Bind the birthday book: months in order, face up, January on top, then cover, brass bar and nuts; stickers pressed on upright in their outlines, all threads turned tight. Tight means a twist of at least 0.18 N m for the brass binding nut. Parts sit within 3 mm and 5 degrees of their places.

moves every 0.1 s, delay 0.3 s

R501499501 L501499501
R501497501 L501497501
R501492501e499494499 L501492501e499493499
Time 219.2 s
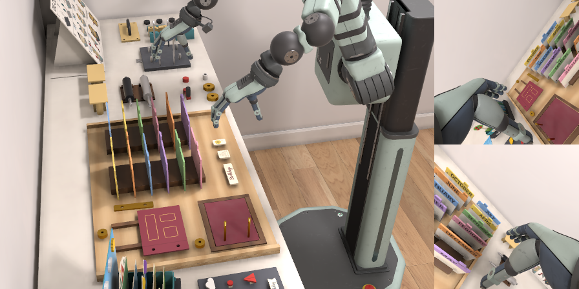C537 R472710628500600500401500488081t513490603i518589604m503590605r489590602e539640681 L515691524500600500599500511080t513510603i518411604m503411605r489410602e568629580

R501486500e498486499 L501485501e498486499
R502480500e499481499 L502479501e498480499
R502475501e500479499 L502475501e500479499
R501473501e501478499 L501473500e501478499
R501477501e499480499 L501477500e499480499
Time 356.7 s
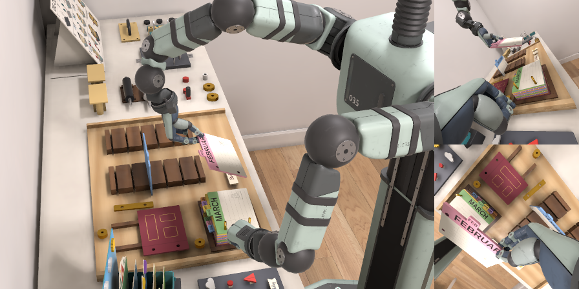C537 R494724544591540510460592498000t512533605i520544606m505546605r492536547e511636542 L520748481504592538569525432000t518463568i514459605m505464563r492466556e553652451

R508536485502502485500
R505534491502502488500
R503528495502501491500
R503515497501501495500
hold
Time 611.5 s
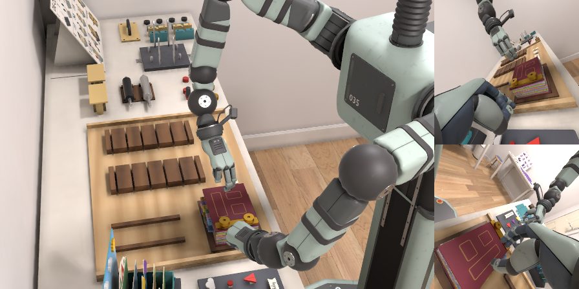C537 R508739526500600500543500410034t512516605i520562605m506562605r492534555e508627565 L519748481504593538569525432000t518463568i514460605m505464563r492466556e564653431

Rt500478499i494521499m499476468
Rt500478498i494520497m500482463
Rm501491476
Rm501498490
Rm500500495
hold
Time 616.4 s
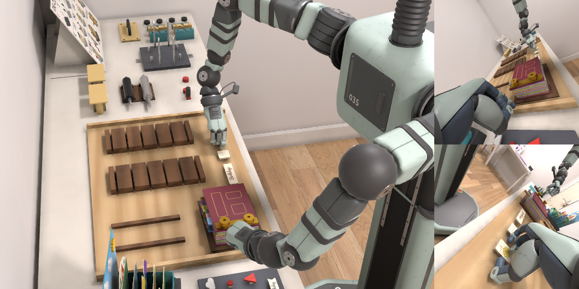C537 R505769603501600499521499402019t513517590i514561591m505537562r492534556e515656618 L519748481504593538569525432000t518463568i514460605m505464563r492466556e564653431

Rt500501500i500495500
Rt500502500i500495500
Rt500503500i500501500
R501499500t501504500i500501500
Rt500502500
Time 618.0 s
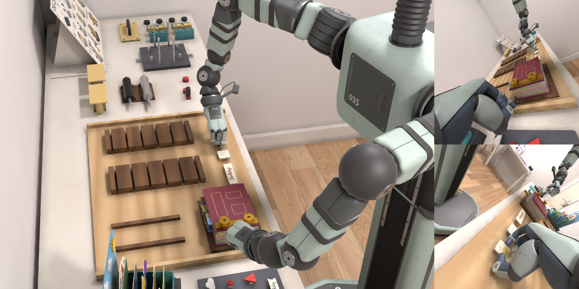C537 R505769603501600499521499402010t514523591i515555592m505537556r492534551e515656618 L519748481504593538569525432000t518463568i514460605m505464563r492466556e564653431

R501490499
R501489499
R501487499r499501499
R501478500
R502468499
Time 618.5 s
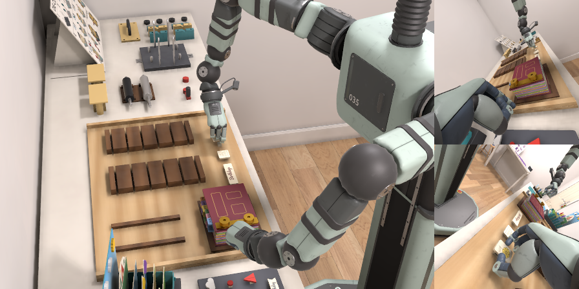C537 R505764603501600499521499402011t514523591i515555592m505538554r492535549e515652617 L519748481504593538569525432000t518463568i514460605m505464563r492466556e564653431

R502462493
R503462486
R505475473
R506489462
R506496457e494490482
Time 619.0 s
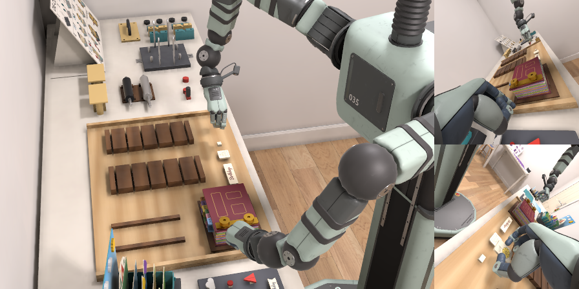C537 R506748600500600499521499402011t514523591i515555592m505538554r491536548e515637610 L519748481504593538569525432000t518463568i514460605m505464563r492466556e564653431

R506499456e494493483
R507499455e493495481
R508499456500500501500e493497480
R507499455e493498480
R507499456e493499479
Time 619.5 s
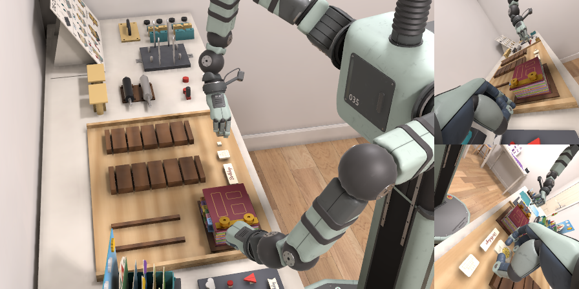C537 R509745578501600499521499402011t514523591i515555592m505538554r491536548e512631600 L519748481504593538569525432000t518463568i514460605m505464563r492466556e564653431

R507499456500500500500e493500479
R506499455e492501476
R507499455
R507500456
R507503457
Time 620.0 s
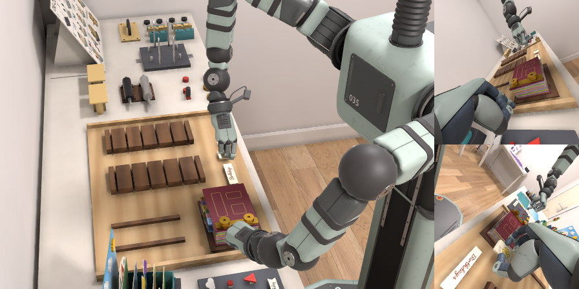C537 R512745553500600500521500402011t514523591i515555592m505538554r491536548e508630588 L519748481504593538569525432000t518463568i514460605m505464563r492466556e564653431

R506507462
R504514475
R503518488
R501513496
hold
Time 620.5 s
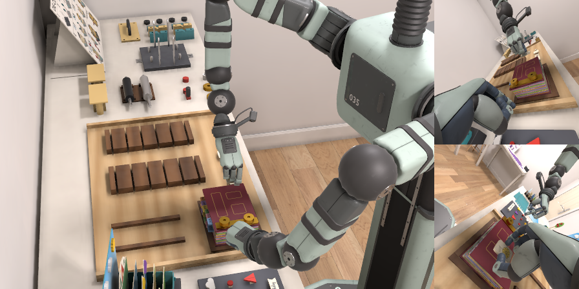C537 R515749533500600500521500402011t514523591i515555592m505538554r491536548e504635574 L519748481504593538569525432000t518463568i514460605m505464563r492466556e564653431

hold
hold
hold
hold
hold
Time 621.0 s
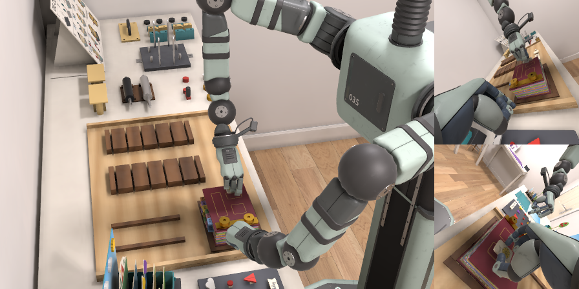C537 R515752532500600500521500402011t514523591i515555592m505538554r491536548e503638573 L519748481504593538569525432000t518463568i514460605m505464563r492466556e564653431

R501499501
R501499501
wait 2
R502504500500501500500
R503508500500502500500
R503508500
R502506500
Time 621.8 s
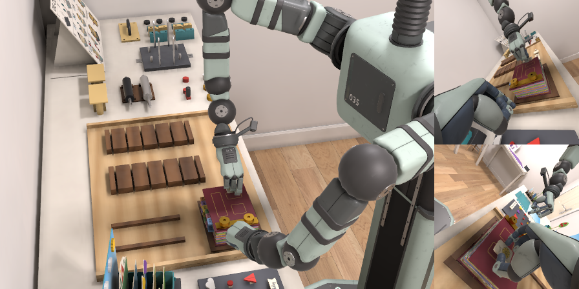C537 R515753532500600500521500402011t514523591i515555592m505538554r491536548e503639573 L519748481504593538569525432000t518463568i514460605m505464563r492466556e564653431

R501505500
R501504500i500497499
R501502500t500501500i500499500
Rt500499500i500501500
hold
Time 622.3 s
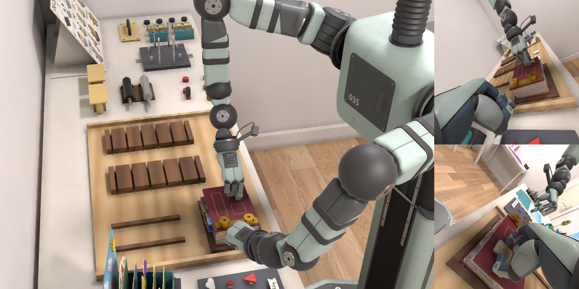C537 R515756532501600500519499402011t514523591i515555592m505538554r491536548e501643573 L519748481504593538569525432000t518463568i514460605m505464563r492466556e564653431

Rt500498500i500502500
Rt500496500i500504500m500499503r500499503
Rt500497500m500500505r500499504
Rm500500505r501498505
R501498500m500500505r501499504
R501492501r500499503
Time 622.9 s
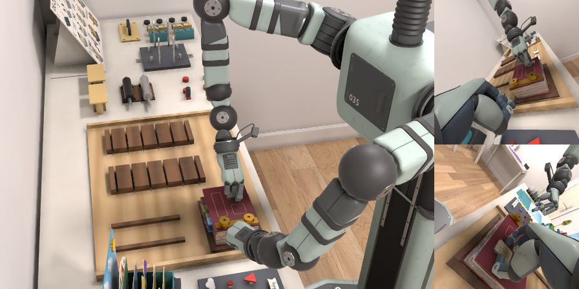C537 R515756532500600500519499402015t514520591i515558592m505537556r491535549e501643573 L519748481504593538569525432000t518463568i514460605m505464563r492466556e564653431

R500487501r500500502
R500490501m500500501
hold
R502499500
hold
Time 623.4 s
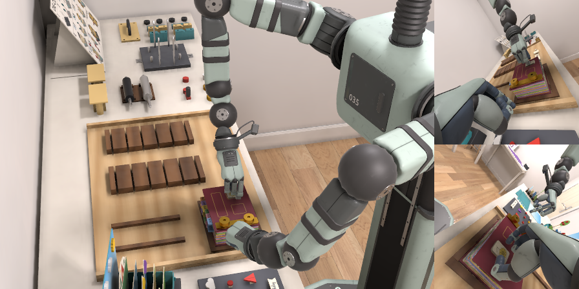C537 R515753532500600500519499402016t514519591i515559592m505537562r492534555e503639573 L519748481504593538569525432000t518463568i514460605m505464563r492466556e564653431

Rt500502500i500498500
Rt500505500i500495500
R501499500i500495500
Rt500504500i500495500
Ri500495500
Rt500502500
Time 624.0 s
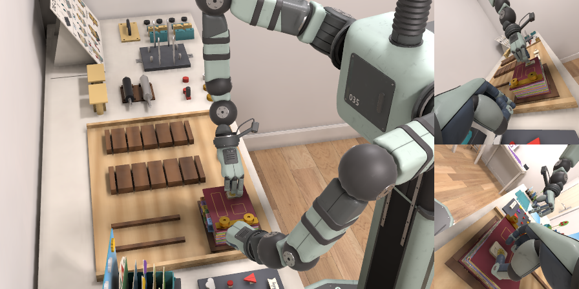C537 R515753532500600500519500402011t514522591i515555592m505537562r492534555e503639573 L519748481504593538569525432000t518463568i514460605m505464563r492466556e564653431

Rt500502500i500498500
Rt500503500
Rt500500499i500498499
Rt500505497i501493497m500500499r500500499
R501500500t500501500i500500499m500500501r500500501
R501505499t500503499i500498499m500499500r500500501
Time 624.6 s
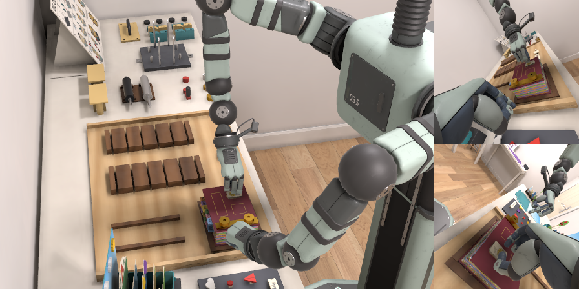C537 R515753532500600500519500402005t514527591i515551592m505537562r492534555e503639573 L519748481504593538569525432000t518463568i514460605m505464563r492466556e564653431

R502510499t500499501i499504501m500500501r500500501
R502511500
R501508500t500499501
R501506500i500501501
R501508500
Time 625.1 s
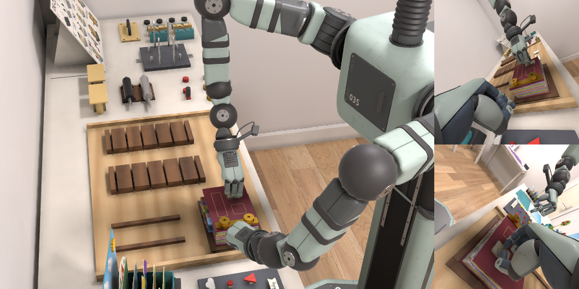C537 R515756532501600499520499402002t514528590i515550590m505537562r492534556e502643572 L519748481504593538569525432000t518463568i514460605m505464563r492466556e564653431

L501500500
hold
Rt501504500i500499501m500500499r500500499
Rt501507498i501495499m500500497r500500497
R501505502t501509497i501494498m500500498
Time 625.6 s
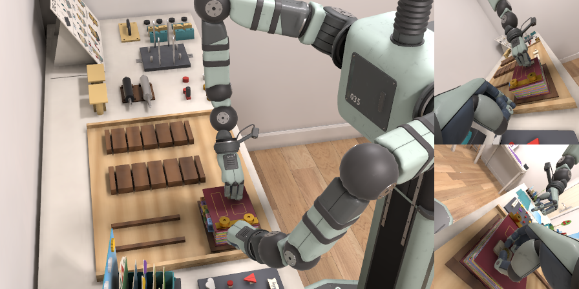C537 R515757532500600499519499402003t514527589i516549589m505537562r492534556e501644572 L519748481504593538569525432000t518463568i514460605m505464563r492466556e564653431

R501494503t500503500i500498500r500500499
R501480504t500497502i499503502m500500501r500500501
R501471502500496500500t499489504i498511503m500500502r500500502
R501471502500492500500t499486503i498514503r500500502
R500479502500490500500t499486502i498514502
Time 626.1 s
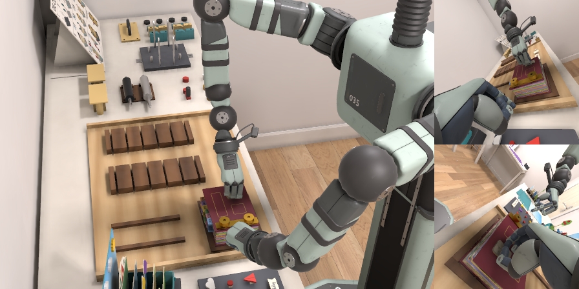C537 R515752532501600500520499402000t515532588i516547589m505537561r492534554e502640573 L519748481504593538569525432000t518463568i514460605m505464563r492466556e564653431

R499488505500488500500t498488501i498513500
R498493511500485501500t499491501i499508500
R498495518500482500500t499494500
R499497524500481500500
R499498527500481500500
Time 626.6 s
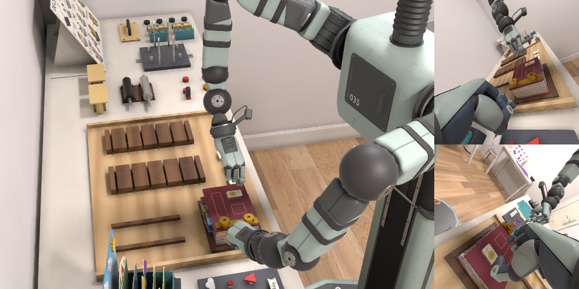C537 R515744535500600500539500408023t513515591i513565591m505537562r492534555e506630573 L519748481504593538569525432000t518463568i514460605m505464563r492466556e564653431

R498499528501481500500
R498499528501481500500
R498500528500481500500
R498500528500481500500
R498500528500481500500
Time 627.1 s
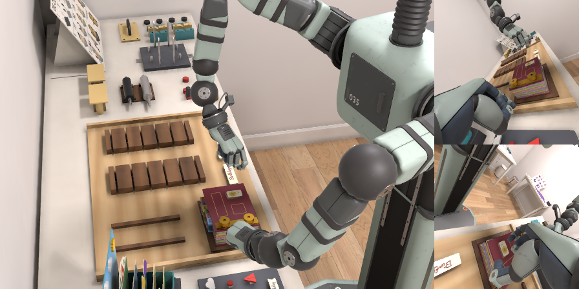C537 R513743550500600500572500430027t513512591i513566592m505537562r492534555e507628572 L519748481504593538569525432000t518463568i514460605m505464563r492466556e564653431

R498499528501481500500
R499499528501482500500
R499499528500481500500
R498500528500481500500
R498500528500481500500
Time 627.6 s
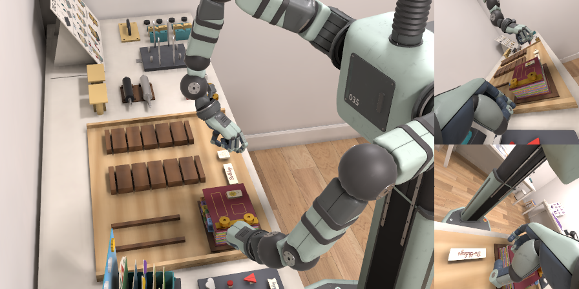C537 R511743564500600500590500456027t513512591i513566592m505537562r492534555e507629568 L519748481504593538569525432000t518463568i514460605m505464563r492466556e564653431

R498500528500481500500
R498500527501481501500
R499504527501481501500e498516479
R499510525500482500500e496534464
R499518519500484500500e496551459
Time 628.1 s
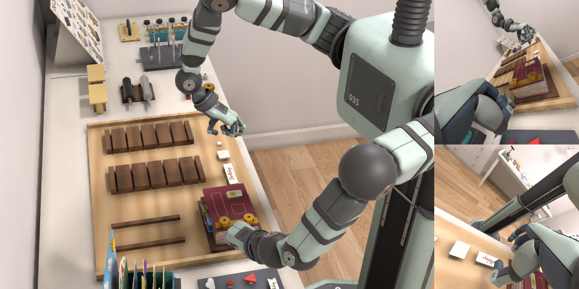C537 R509743580500600500600500491027t513512591i513566592m505537562r492534555e506633560 L519748481504593538569525432000t518463568i514460605m505464563r492466556e564653431

R499525511500487500500e497553469
R501528505500490500500e499543483
R502525502500494500500e499530493
R502515501e498515499
R501504501500499501500e499503500
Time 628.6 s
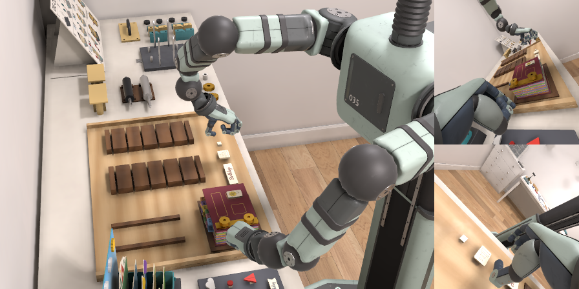C537 R508754588500600500598500519027t513512591i513566592m505537562r492534555e505656545 L519748481504593538569525432000t518463568i514460605m505464563r492466556e564652431

hold
hold
R501509499500501500500
R501519500
R501521501
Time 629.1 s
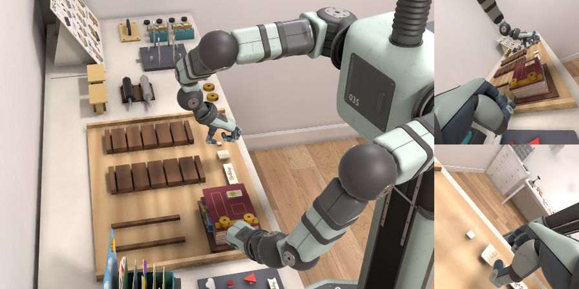C537 R508758589500600500598500521027t513512591i513566592m505537562r492534555e505660544 L519748481504593538569525432000t518463568i514460605m505464563r492466556e564653431

R501519500
R501514500
R502509500
hold
hold
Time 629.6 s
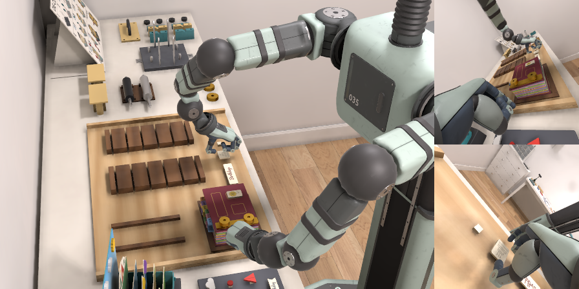C537 R508768589500600500598500521027t513512591i513566592m505537562r492534555e503667547 L519748481504593538569525432000t518463568i514460605m505464563r492466556e564653431

Rt500502500i500498500
Rt501505500i501495500
hold
Ri501495500
Rt500502500i500495500
Ri500495500
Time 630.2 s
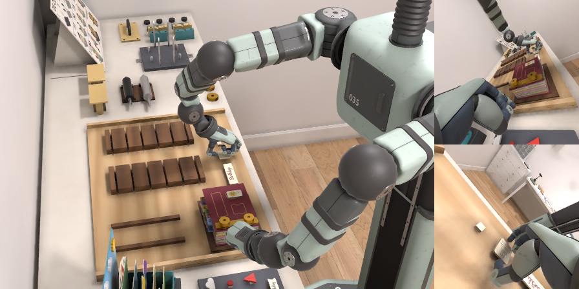C537 R509769589500600500598500521022t514515591i514563592m505537562r492534555e503668548 L519748481504593538569525432000t518463568i514460605m505464563r492466556e564653431

R501500500t500502500i500495500
Rt500503500i500500499
Rt501504500i500501500
Rt500501499i500498499
Rt500502499i501494499m500500498r500500498
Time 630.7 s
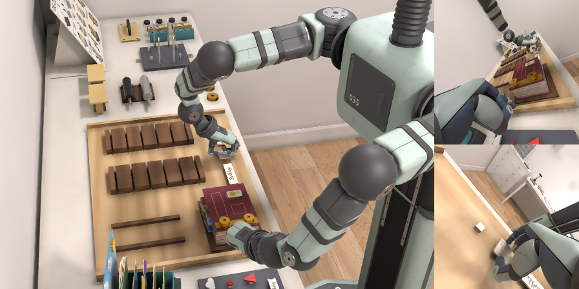C537 R509769589500600500598500521017t514518591i514558592m505537562r492534555e503668548 L519748481504593538569525432000t518463568i514460605m505464563r492466556e564653431

Rm500500497
Rr500500497
Rt500503499m500500497
R500500500m500500497r500500498
Rr500500498
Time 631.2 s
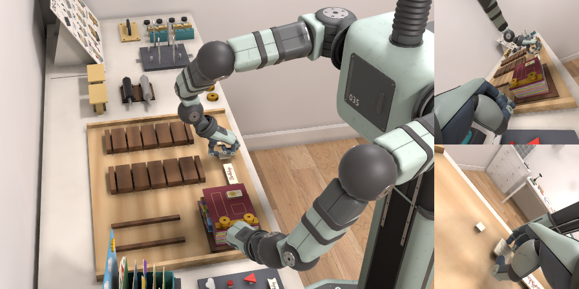C537 R509769589500600500598500521016t514519591i514558592m505537559r492534553e503668548 L519748481504593538569525432000t518463568i514460605m505464563r492466556e564653431

Rm500500497r500500498
R500499500
R500496500m500500498r500501498
R500493500
R502491500
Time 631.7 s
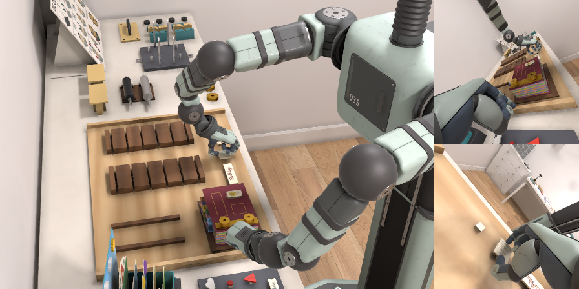C537 R509769589500600500598500521016t514519591i514558592m505537555r492534550e503668548 L519748481504593538569525432000t518463568i514460605m505464563r492466556e564653431

R502490500
R502489500
R502487501
R501479501
R501470499
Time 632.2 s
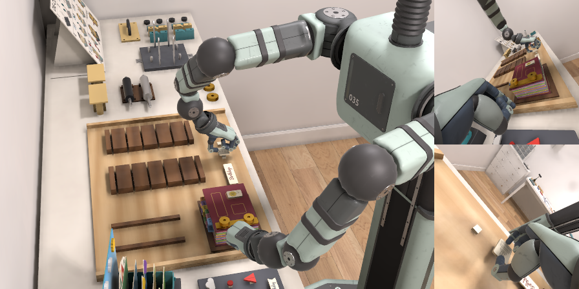C537 R508764588500600500598500521016t514519591i514558592m505537555r492535549e504664546 L519748481504593538569525432000t518463568i514460605m505464563r492466556e564653431

R502463495e507476488
R503462489e510477482
R504473476e513483478
R506487463
R507495457
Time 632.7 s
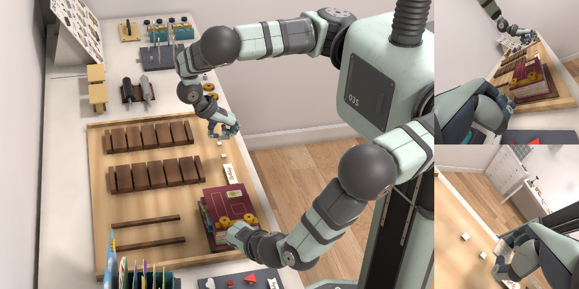C537 R509748586500600500598500521016t514519591i514558592m505537555r492535549e507653540 L519748481504593538569525432000t518463568i514460605m505464563r492466556e564653431

R506498456
R506500457
R507500457
R507500457e512490489
R507500457e508484497
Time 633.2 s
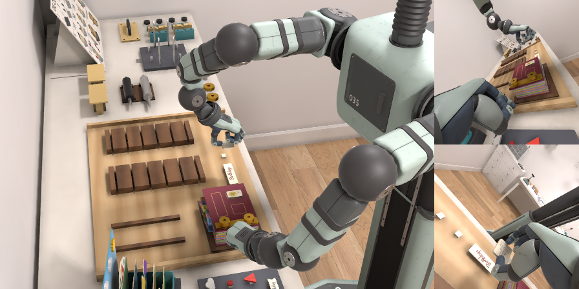C537 R512745564500600500598500521016t514519591i514558592m505537555r492535549e516647528 L519748481504593538569525432000t518463568i514460605m505464563r492466556e564653431

R506499456e504480504
R506499457e501482507
R506499457499500500500e500488506
R506500457e499494505
R506503459e498502501
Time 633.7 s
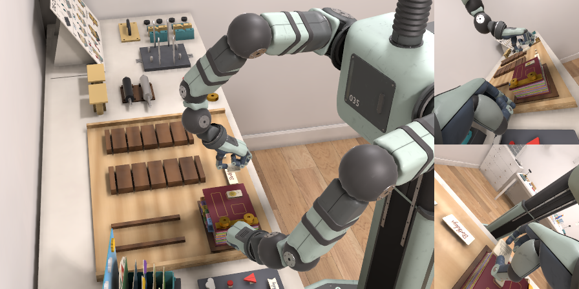C537 R515745540500600500598500521016t514519591i514558592m505537555r492535549e521638526 L519748481504593538569525432000t518463568i514460605m505464563r492466556e564652431

R505508464e496508500
R504515476500499500500e493514501
R503519489e492518501
R502513497
hold
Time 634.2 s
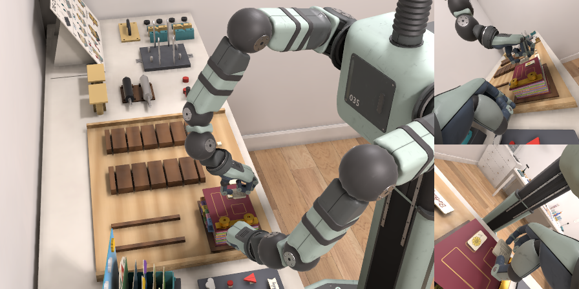C537 R518750520500600500598500522016t514519591i514558592m505537555r492535549e520639526 L519748480504592538569525432000t518463568i514460605m505464563r492466556e564653431

hold
hold
R501504502500501500500
R501508502
R500508502500501500500
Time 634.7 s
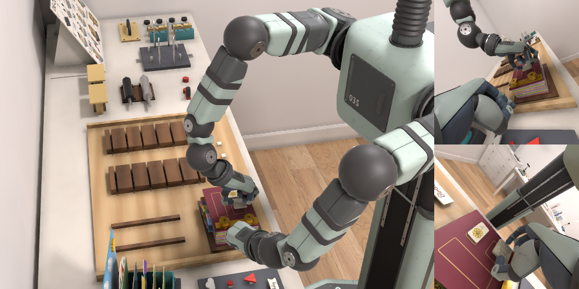C537 R518752519500600500598500522016t514519591i514558592m505537555r492535549e519642526 L519748481504593538569525432000t518463568i514460605m505464563r492466556e564652431

R500506502
R501505502
R501503501t500502499i501496498r500501499
R501502501t500501500i500499500r500500499
Rt500499500i500501500r500499500
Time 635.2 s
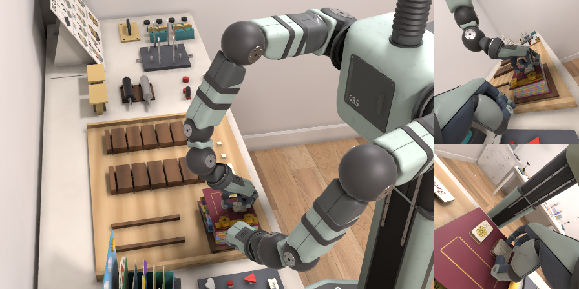C537 R518756520500600500598500521016t514519591i514558592m505537555r492535549e517646526 L519748481504593538569525432000t518463568i514460605m505464563r492466556e564653431

Rr500499501
Rt500498500i500502500r500500501
Rt500497500i500504500m500500502r500500502
Rt499496500i499505500m500500505r500500504
Rt500498499m500500505r500499505
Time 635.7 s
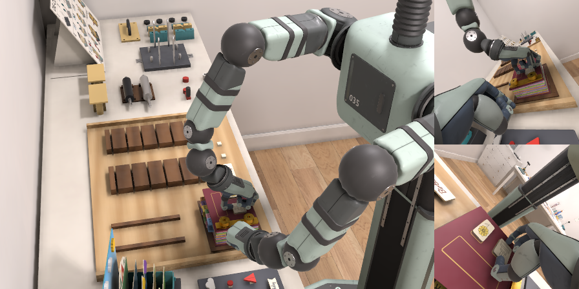C537 R518756520500600500598500521018t514518591i514560592m505537555r492535549e517646526 L519748481504593538569525432000t518463568i514460605m505464563r492466556e564653431

Ri499502499m500500505
Rr500500503
R501498500m500500502
R500492501
R500487501m500500501
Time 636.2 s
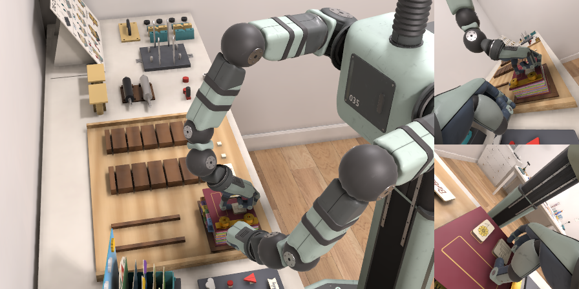C537 R518756520500600500598500521023t514515590i513564591m505537561r492534554e517646526 L519748481504593538569525432000t518463568i514460605m505464563r492466556e564653431

R500490501
R501496501
hold
hold
Rt500503500i500497500
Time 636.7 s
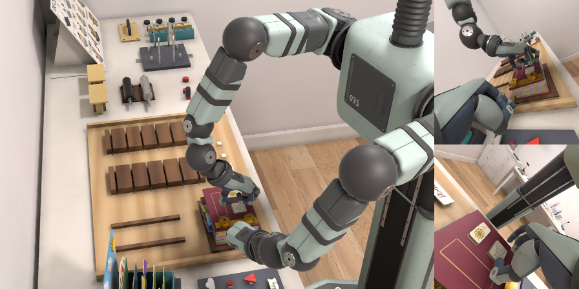C537 R518753520500600500598500521023t514515590i513564591m505537562r492534555e518643526 L519748481504593538569525432000t518463568i514460605m505464563r492466556e564653431

Rt500506500i501493500
Rt501509500i501490500
Rt501509500i501489500
Rt501508500i501495500
Rt500504500i500498500
Rt500499499i501495498m500500499r500500499
Rt499494500i500499500m500500501r500499500
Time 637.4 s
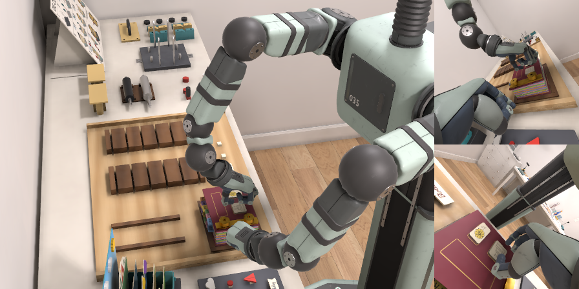C537 R518753520500600500598500521009t515524590i515553592m505537562r492534555e518643526 L519748481504593538569525432000t518463568i514460605m505464563r492466556e564653431

Rt500498500i500499500
Rt500503501m500500501r500500501
Rt500504501
Rt500502500i500499500
Rt501507496i502491496m500500498r500500498
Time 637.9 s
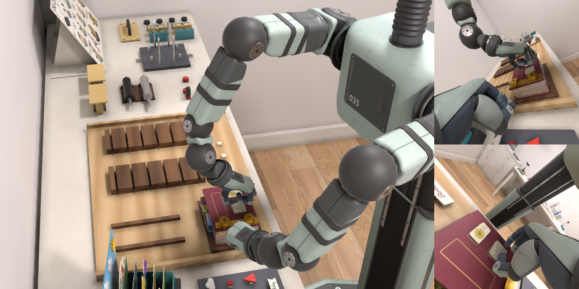C537 R517753520500600500598500521008t514523590i515551591m505537563r492533555e518643526 L519748481504593538569525432000t518463568i514460605m505464563r492466556e564653431

Rt500500499i500500501m500500499r500500499
R501502501t500503499i500498499
R500508501t500498502i499505502m500500501r500500501
R500511501
R500510501t500499501
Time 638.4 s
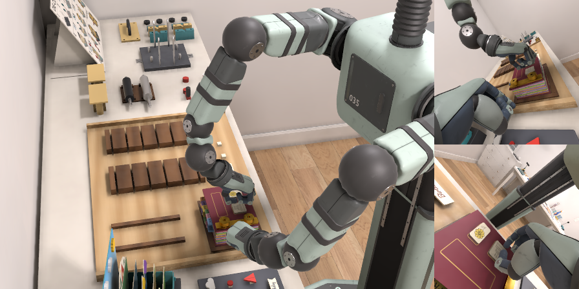C537 R517753520500600500598500521000t515529589i516547590m505537561r492534554e518643526 L519748481504593538569525432000t518463568i514460605m505464563r492466556e564653431

R500507501
R501507501
R501508501
R501508501
Rt500504499i500498500m500500499r500500499
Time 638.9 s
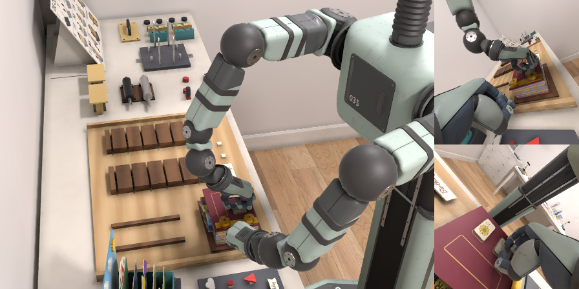C537 R517757520500600500598500521003t515528590i515551590m505537562r492534555e517647526 L519748481504593538569525432000t518463568i514460605m505464563r492466556e564653431

Rt501508498i501494499m500500497r500500497
Rt501512496i501491497
R500500501t501508497i501493498r500500499
R498487501t500498501i500501502m500500501r500500501
R499475500500500500500t499491503i498507504r500500502
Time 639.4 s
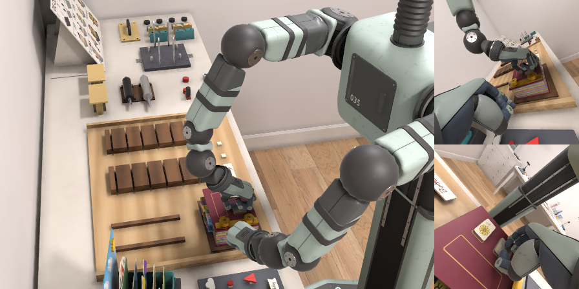C537 R518757520501600500598499521000t515532587i516549588m506537561r492534554e517648526 L519748481504593538569525432000t518463568i514460605m505464563r492466556e564653431

R502469500t499486504i498513504m500500502r500500502
R503473503t499484503i498514503m500500502
R502481506i498511501
R500489517t499492501
R497494533499500500500t500497500
